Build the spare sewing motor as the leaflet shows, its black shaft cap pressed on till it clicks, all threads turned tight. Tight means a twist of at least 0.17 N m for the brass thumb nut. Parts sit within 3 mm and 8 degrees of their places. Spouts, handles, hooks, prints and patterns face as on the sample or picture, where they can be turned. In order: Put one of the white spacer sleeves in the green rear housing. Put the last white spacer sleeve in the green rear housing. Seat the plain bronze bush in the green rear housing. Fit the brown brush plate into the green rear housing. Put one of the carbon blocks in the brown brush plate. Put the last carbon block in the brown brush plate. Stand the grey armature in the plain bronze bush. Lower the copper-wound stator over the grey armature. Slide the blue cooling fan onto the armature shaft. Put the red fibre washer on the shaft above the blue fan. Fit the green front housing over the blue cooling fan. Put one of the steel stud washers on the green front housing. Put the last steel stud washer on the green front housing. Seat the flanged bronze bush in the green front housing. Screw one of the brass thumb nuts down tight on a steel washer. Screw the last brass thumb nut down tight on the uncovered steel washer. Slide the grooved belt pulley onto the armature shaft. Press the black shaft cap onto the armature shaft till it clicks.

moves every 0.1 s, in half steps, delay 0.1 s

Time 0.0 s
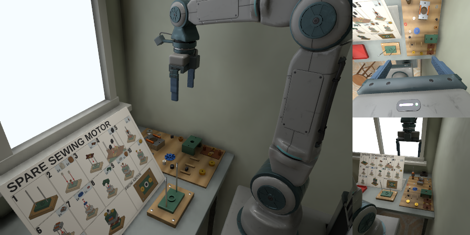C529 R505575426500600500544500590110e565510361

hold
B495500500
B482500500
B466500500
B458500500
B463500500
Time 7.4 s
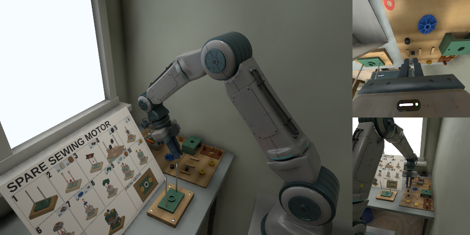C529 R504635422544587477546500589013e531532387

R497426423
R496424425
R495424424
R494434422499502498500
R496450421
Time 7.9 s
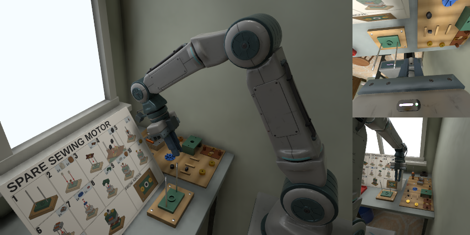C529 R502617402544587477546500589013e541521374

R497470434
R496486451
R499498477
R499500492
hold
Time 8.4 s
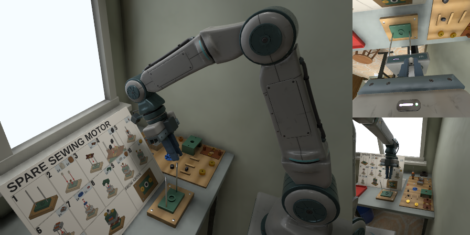C529 R502613391544587477546500589013e544519369

hold
R500510500
R501518502
R501520502
R500516500
R500514500
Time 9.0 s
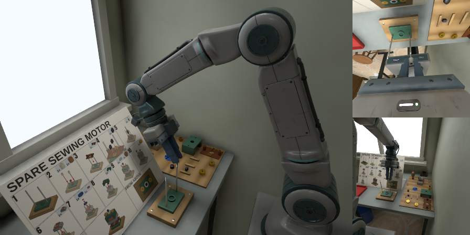C529 R502616391544586476547500589013e543519370

R500512500
hold
R500502500
hold
hold
R500516500
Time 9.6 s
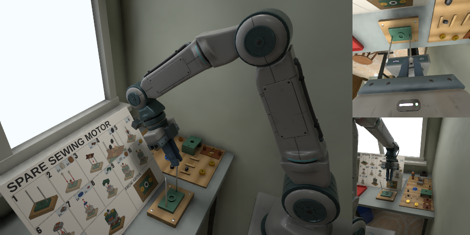C529 R502618391544587477547500589013e542520370

R500536500
R500560500
R500574500
R500580500
R498580501501500502500
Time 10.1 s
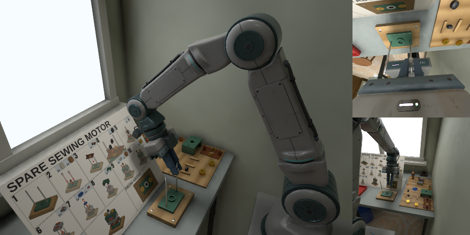C529 R502631391545586476547500589013e535524374

R500572500
R500560500
R500542500
R500526500
hold
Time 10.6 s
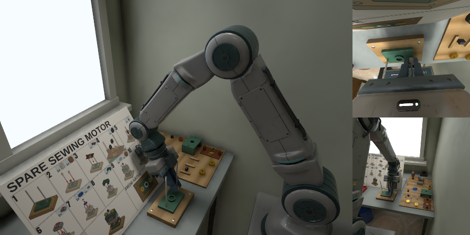C529 R502646391544587477547500588013e528529377

R500504500
R500502500
hold
R500502500500500500510
R500502500500500500507
hold
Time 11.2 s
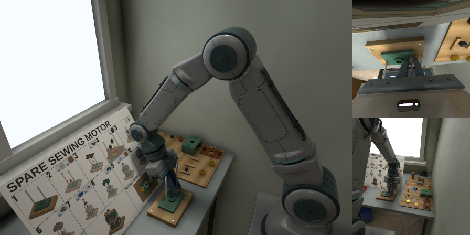C529 R502647391544587477547500588020e528530377

hold
hold
hold
R500478500
R500452500
R500422500
